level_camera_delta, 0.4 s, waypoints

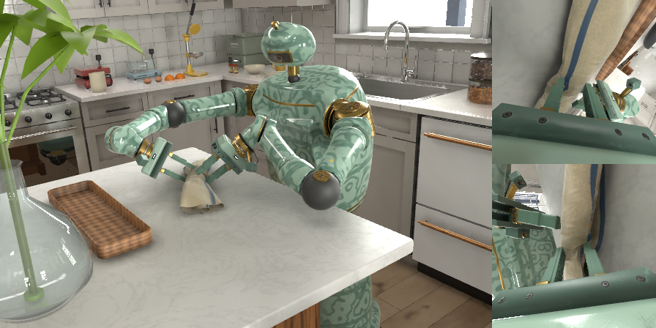R -198 466 1305, 84 53 5, -50 81 -30, 33. L -143 465 1273, -81 58 -1, -54 -76 -35, 33. Base. Camera 514, -2 33 95, 100 5 0

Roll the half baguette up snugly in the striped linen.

R513499498499497496534 L490499499500498503497 B500500500
